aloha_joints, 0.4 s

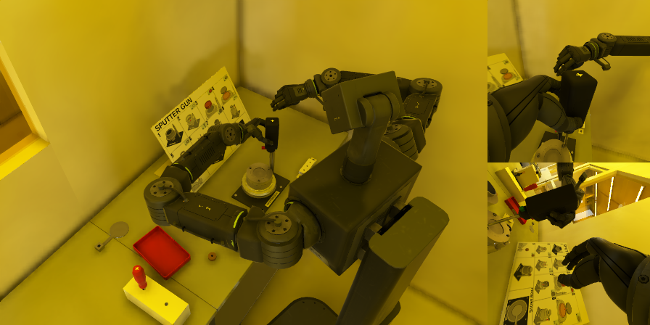R joints 55 76 -65 105 146 -32 -102, 526 -245 275, 56 35 -75, 9 88 47, 16, tips 13 25 105, 19 54 105, 6 54 105, -8 34 55, -17 32 50. L joints 80 26 -92 99 112 -28 23, 439 -126 277, -52 -57 -64, -69 72 -7, 37, tips 13 -15 104, 20 -65 106, 5 -64 105, -9 -36 47, -18 -35 43. Torso joints 846. Base. Camera -237 588 1249, 50 -44 -75, -66 -75 0
[1.392, 0.454, -1.601, 1.723, 1.957, -0.485, 0.398, 0.46, 0.013, -0.015, 0.104, 0.020, -0.065, 0.106, 0.005, -0.064, 0.105, -0.009, -0.036, 0.047, -0.018, -0.035, 0.043, 0.963, 1.334, -1.140, 1.839, 2.542, -0.551, -1.780, 0.20, 0.013, 0.025, 0.105, 0.019, 0.054, 0.105, 0.006, 0.054, 0.105, -0.008, 0.034, 0.055, -0.017, 0.032, 0.050, 0.846, 0.000, 0.000, 0.000]

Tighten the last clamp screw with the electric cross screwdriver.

[1.403, 0.456, -1.597, 1.728, 1.959, -0.490, 0.409, 0.27, 0.017, -0.038, 0.098, 0.019, -0.051, 0.103, 0.005, -0.055, 0.102, -0.009, -0.035, 0.047, -0.018, -0.035, 0.043, 0.963, 1.335, -1.140, 1.840, 2.542, -0.551, -1.780, 0.20, 0.013, 0.024, 0.104, 0.019, 0.054, 0.105, 0.006, 0.054, 0.106, -0.008, 0.034, 0.055, -0.018, 0.032, 0.049, 0.846, 0.000, 0.000, 0.000]
